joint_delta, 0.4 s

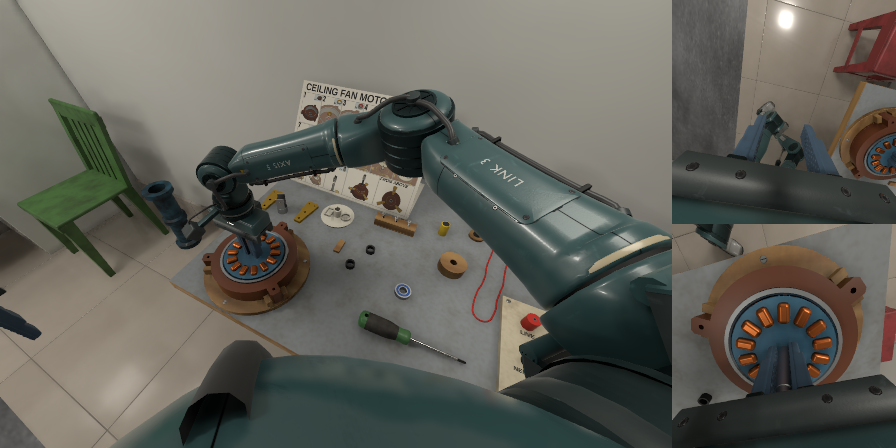R joints 92 1 -109 69 -81 73 -69, 495 38 65, 0 0 -100, 71 70 0, 14. L joints 132 80 -127 129 -82 89 -89, 330 327 182, 1 0 -100, 70 -71 1, 46. Torso joints 397. Base. Head -18 46. Camera 105 -26 506, 66 -22 -72, -32 -95 0

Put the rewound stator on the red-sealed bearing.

R486497493491494490496486 L499497500496502499498500 T499 B500500500
